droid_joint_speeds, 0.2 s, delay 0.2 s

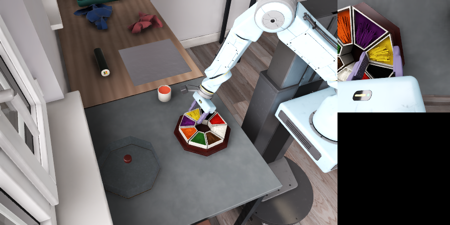R joints 124 49 -11 116 -66 -34 -137, -241 -427 41, 3 -50 -87, -100 -8 1, 57. Torso joints 517. Base. Camera 384 -785 865, -60 24 -76, 37 93 1

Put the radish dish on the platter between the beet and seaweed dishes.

[0.00, 0.00, 0.00, 0.00, 0.00, 0.00, 0.00, 0.00, 0.000, 0.000, 0.000, 0.00]
